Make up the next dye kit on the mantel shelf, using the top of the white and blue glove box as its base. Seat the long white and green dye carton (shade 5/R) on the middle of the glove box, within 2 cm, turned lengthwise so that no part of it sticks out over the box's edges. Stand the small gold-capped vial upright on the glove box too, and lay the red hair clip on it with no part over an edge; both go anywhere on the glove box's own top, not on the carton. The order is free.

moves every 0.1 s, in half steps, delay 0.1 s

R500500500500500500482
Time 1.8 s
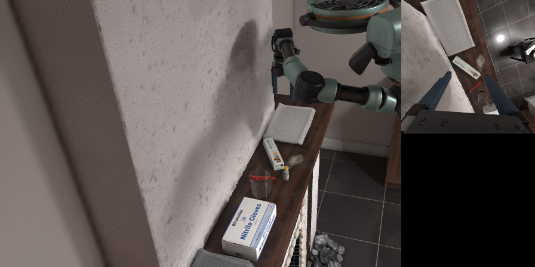C533 R558707622501600505562504421080e565658545

R498508499
R496520495
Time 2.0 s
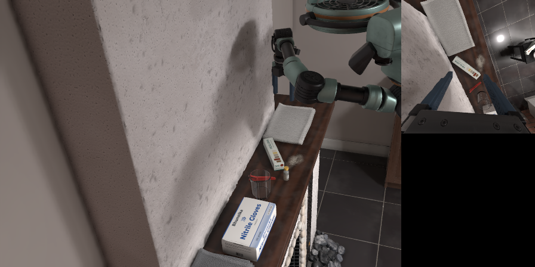C533 R558708622501600505562504421062e565658545

R489540488504492501500
R483562482514482500500
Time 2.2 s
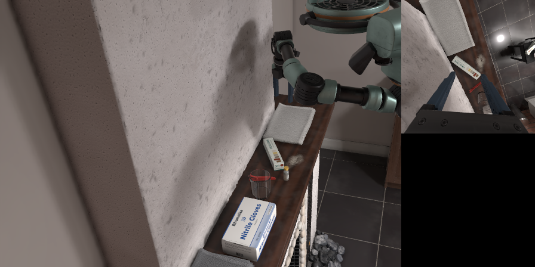C533 R557712621500600506564505423062e565660543

R480574480523470498500
R477578480531460496500
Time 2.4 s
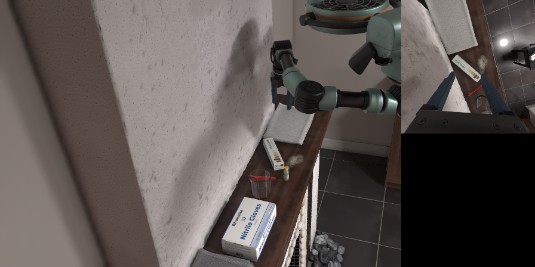C533 R555720618500599515572510431062e564666535

R478578483538454494500
R482576483540452490500
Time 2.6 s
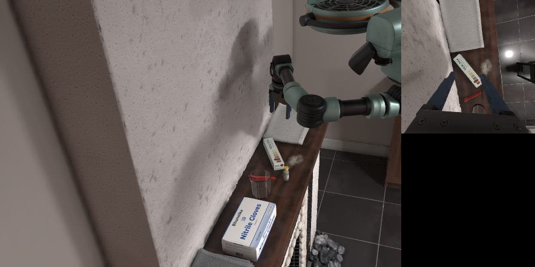C533 R552729616498596528583517447062e565674524

R483574486540454486500
R481572485541454481500
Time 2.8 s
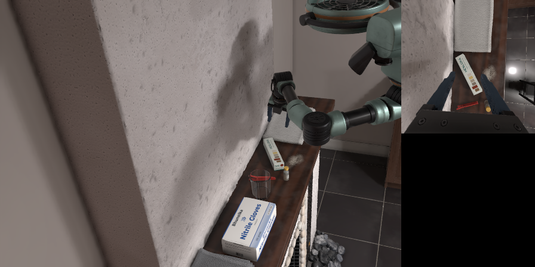C533 R550737615497590543592520466062e568684514

R482568488540456479500
R484564492541458477500
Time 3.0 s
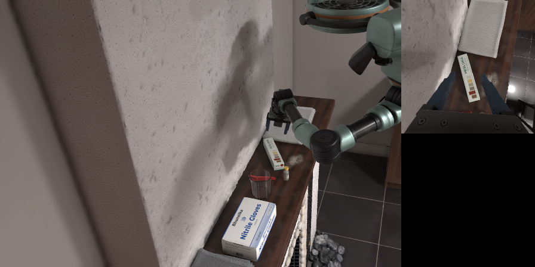C533 R548745613495583556598515485062e574695506

R486562496539464478500e570602460
R489558498530472479500
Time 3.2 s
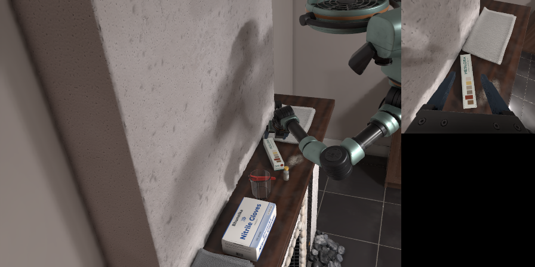C533 R547752613494574567600508501062e582707501

R493546500519482486500
R496532502509492494500
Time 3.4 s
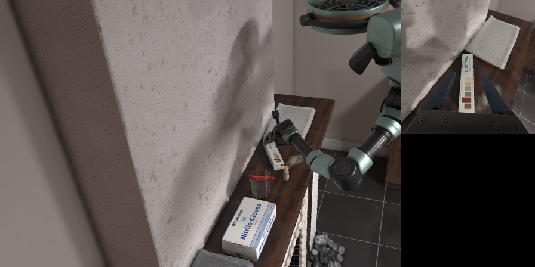C533 R546757613493569572600501509062e586713500

R498518503
hold
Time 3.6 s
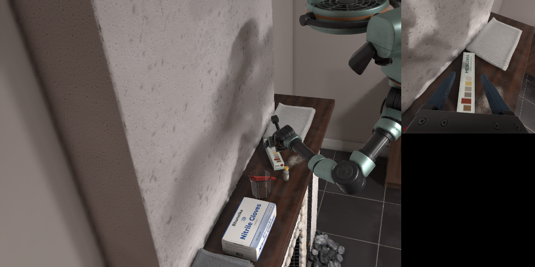C533 R546759613493568573600500510062e587715501

hold
R500502500
R500514507
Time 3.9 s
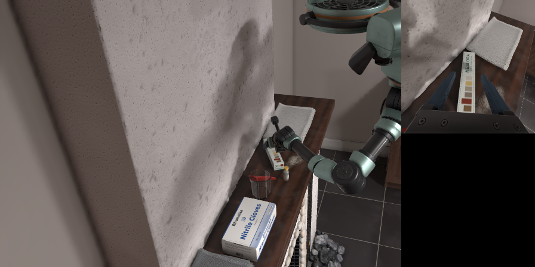C533 R546759613493568573600500510062e587715501

R500530514500500500494
R501540517
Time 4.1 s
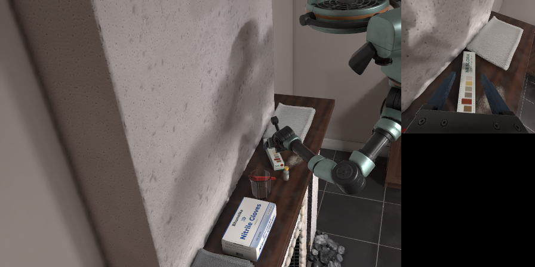C533 R546761614493568573600500510062e587716503

R500544519
R499538516
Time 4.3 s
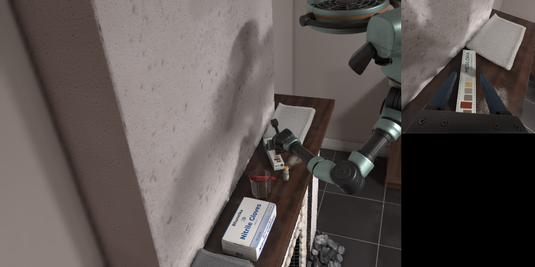C533 R546766616493568573600500510056e587718505

R500530512
R498518506500498500500
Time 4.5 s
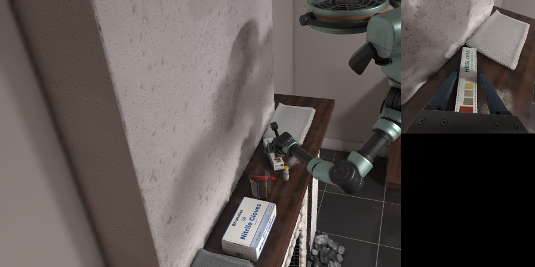C533 R546770618493568573600500510056e587719507

R498508503
hold
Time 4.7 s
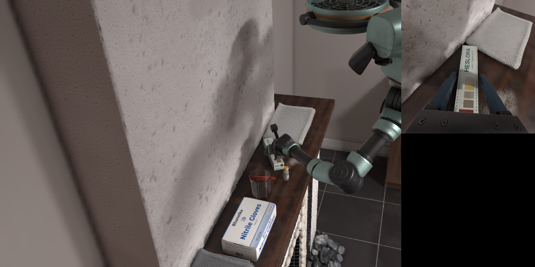C533 R545772619492568573599500510056e587720507

R500500500
R500500500500500500483
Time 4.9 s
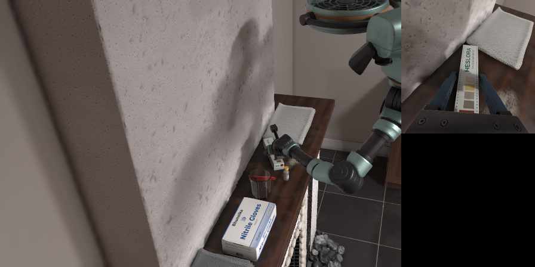C533 R545772619492568573599500510056e587720507

hold
hold
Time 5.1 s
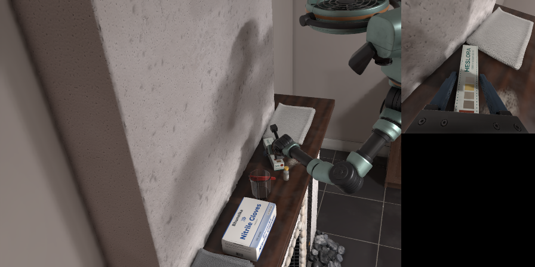C533 R545772619492568573599500510048e587720507

hold
hold
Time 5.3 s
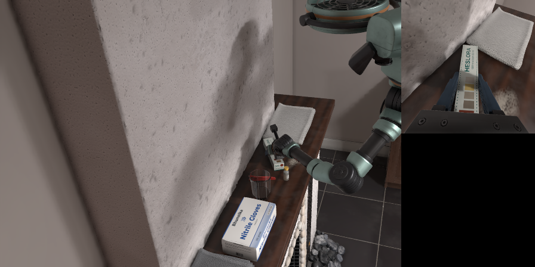C533 R545772619492568573599500510041e587720507

hold
R500492500
R501480498
R506456492
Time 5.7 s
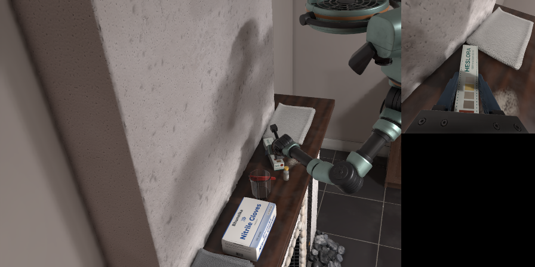C533 R545771619492568573599500510041e587719507

R510434481498496499500
R507424457494482498500
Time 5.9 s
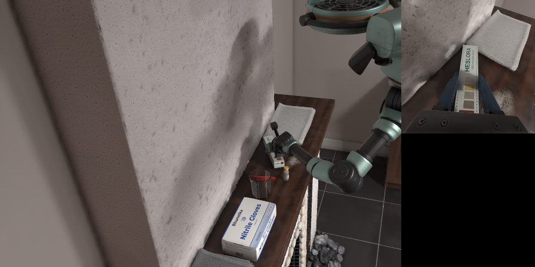C533 R546765618492568573599500511041e587716503

R500428435489468498500e520480451
R487438422486454496500
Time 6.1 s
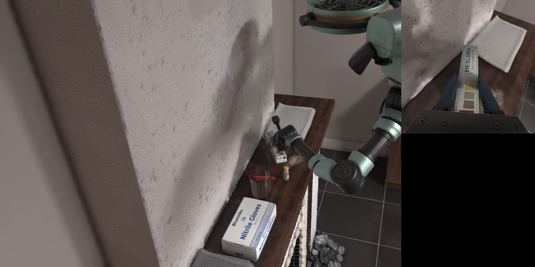C533 R547757612486570570598500520041e589714498

R478450416483442493500
R475460411484436492500
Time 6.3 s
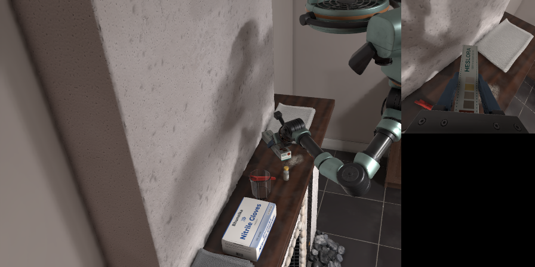C533 R545750603474574562592500538041e591712494

R471466409485434490500
R470472408488434490500
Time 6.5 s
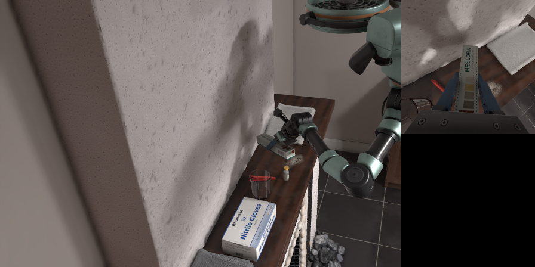C533 R542746593463579549580500560041e592711492

R471474406492436490500
R468478403494436491500
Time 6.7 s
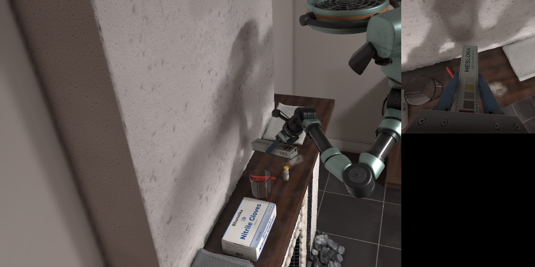C533 R539743583456582536563500578041e592710491

R467480401496436492500
R466484403498436496500
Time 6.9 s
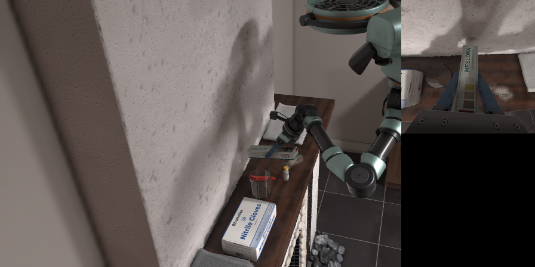C533 R535740572451584523542500591041e593709490

R465486400498436499500
R465490400499436502500e498472484
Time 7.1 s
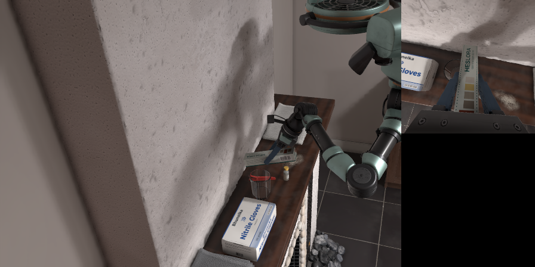C533 R532739561448585510519500598041e594709489

R464492402499436504500e490444475
R465496405497434508500e485432476
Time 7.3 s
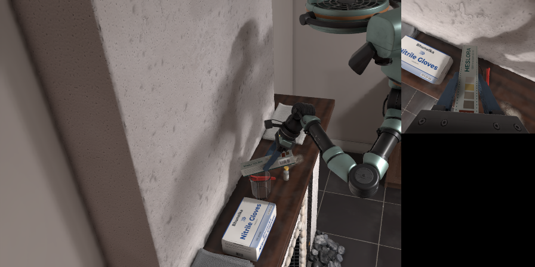C533 R528738550446584497494500600041e593703486

R466498406496434509500e482430483
R467502409494434513500e476428493
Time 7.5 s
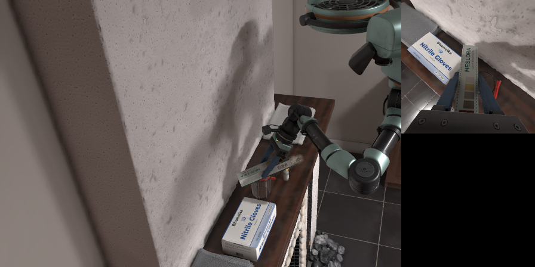C533 R524737539446582482469500595041e591695484

R467506411493434514500e470432506
R468512414490434515500e462440521
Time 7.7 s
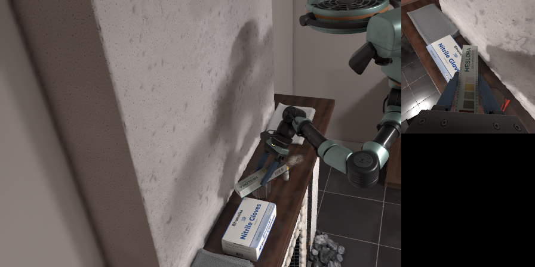C533 R520738529449579467446501584041e588688484

R468520417487436513500e459454533
R469530424485442512500e458464542
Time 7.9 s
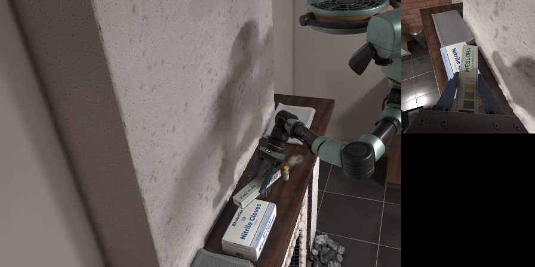C533 R516740519455575451427500568041e583682488

R471542435489454509500e461474544
R475546457493472507500e471492536
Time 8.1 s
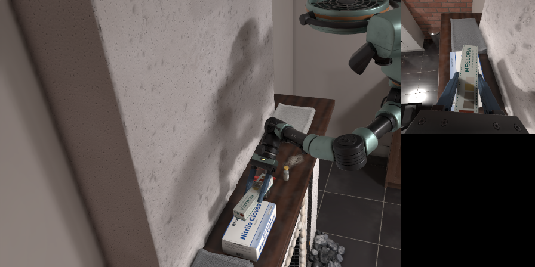C533 R513744511464570439414500551041e579679493

R483544479496488502500e483516525
R491540492
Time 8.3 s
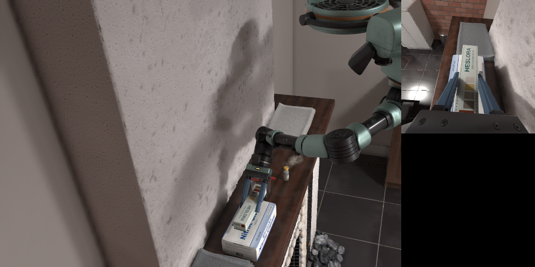C533 R510749507468568434410500544041e577681496

R496532499500500500500
R499522502
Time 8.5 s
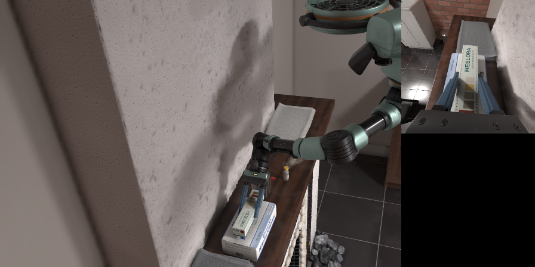C533 R509753506469568434410500543041e576683497

R502512501
R502506501
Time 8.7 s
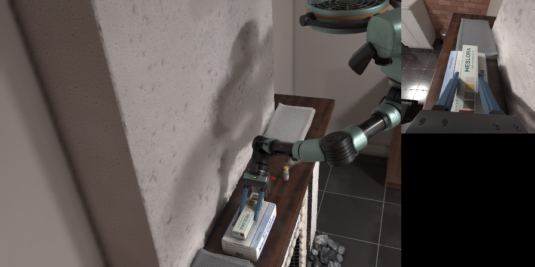C533 R509755506469568433410500543041e576684497

hold
hold
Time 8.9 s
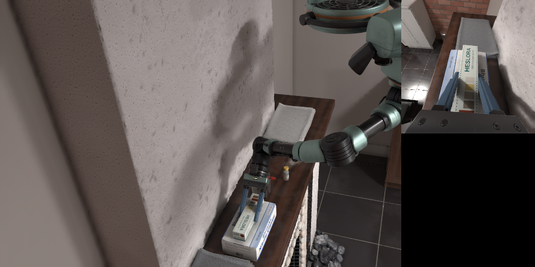C533 R509756507468568434410500543041e576684497

R500500500500500500508
hold
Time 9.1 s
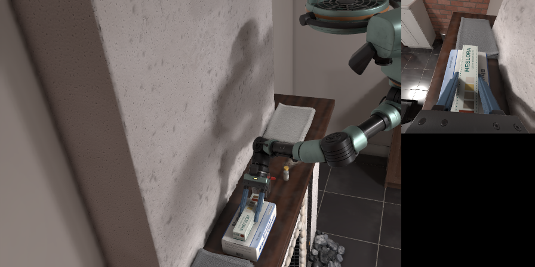C533 R509756507468568434410500543042e576684497

hold
hold
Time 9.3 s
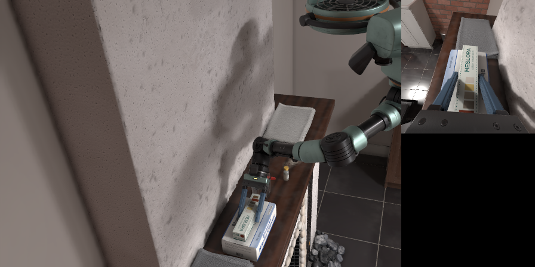C533 R509756507468568434410500543049e576684497

R499498502
R499492502
R499482502
